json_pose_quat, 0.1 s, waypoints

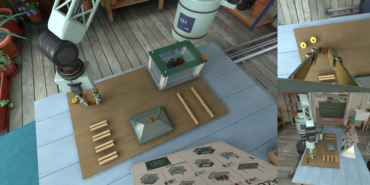R 1013 -8 38, 0 0 -100, -76 65 0, 42. Base. Camera 1099 393 680, -37 -34 -86, -66 75 -1
{"arm": {"position": [1.013, -0.008, 0.038], "rotation": [0.000, -0.417, 0.909, 0.000], "gripper": 0.042}, "base": [0.000, 0.000, 0.000]}

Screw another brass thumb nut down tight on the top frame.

{"arm": {"position": [1.013, -0.008, 0.039], "rotation": [0.001, -0.417, 0.909, 0.000], "gripper": 0.002}}
